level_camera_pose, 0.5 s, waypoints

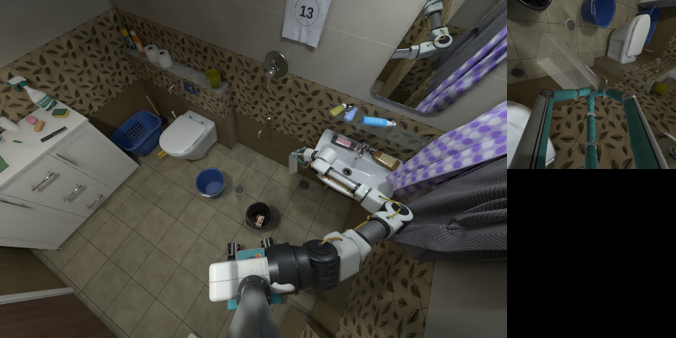R 251 1037 632, -39 76 53, -32 -65 69, 0, tips 0 -9 197, 2 3 199, -4 1 199. Base. Head -7 63. Camera 1947, 0 89 45, 100 1 0
R563759408461576553468435569000t500500500i500500500m500500500 B500500500 E500500

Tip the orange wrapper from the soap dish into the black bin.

R584733409478588541444454569048t500526488i466479478m535481478
